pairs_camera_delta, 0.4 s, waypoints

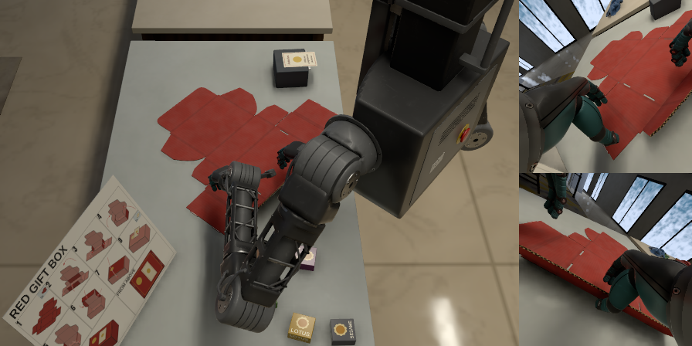R 89 -6 1776, -18 55 82, -74 -62 26, 39, tips 14 19 124, 18 73 124, 5 73 124, -13 76 122. L -79 61 1669, 1 64 77, 52 66 -55, 68, tips 15 -6 125, 21 -88 126, 4 -91 125, -12 -92 122. Base. Camera 1416, 1 -64 -77

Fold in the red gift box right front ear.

R: position x=+12 y=-26 z=+5 rotation rx=+2.7 ry=-6.3 rz=-8.5 grip=+2 thumb thumb_x=+1 thumb_y=-1 thumb_z=+1 index index_x=+3 index_y=+1 index_z=+1 middle middle_x=-1 middle_y=+2 middle_z=+1 ring ring_x=+0 ring_y=+0 ring_z=+0 | L: position x=+11 y=-80 z=+58 rotation rx=+0.2 ry=+21.6 rz=+23.4 grip=+5 thumb thumb_x=+0 thumb_y=+4 thumb_z=+0 index index_x=+0 index_y=-3 index_z=+0 middle middle_x=+0 middle_y=+1 middle_z=+0 ring ring_x=+0 ring_y=+0 ring_z=+0 | base forward=+0 left=+0 turn_left=+0.0
